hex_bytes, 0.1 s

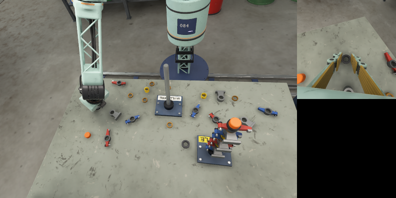R -434 807 493, -39 86 31, 62 0 79, 39. Camera 837, -12 84 53, 99 14 0

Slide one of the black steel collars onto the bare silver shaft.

8348027AB800800800FFF
